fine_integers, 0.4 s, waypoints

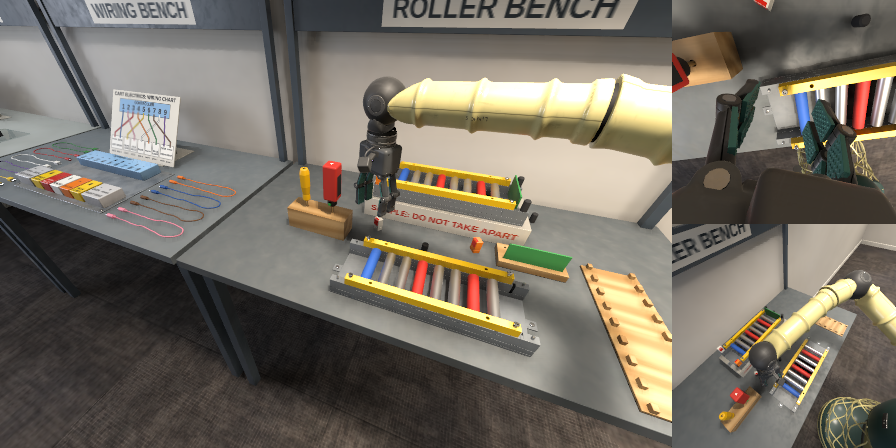R 710 71 177, -1 0 -100, -58 -81 0, 62. Base. Camera 134 21 541, 77 20 -61, 25 -97 0
70971,7107,17700,29885,-9623,-120,6197,0,0,0

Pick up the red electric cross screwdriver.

74264,12422,26770,30916,-5159,-67,6198,-2,1,-3
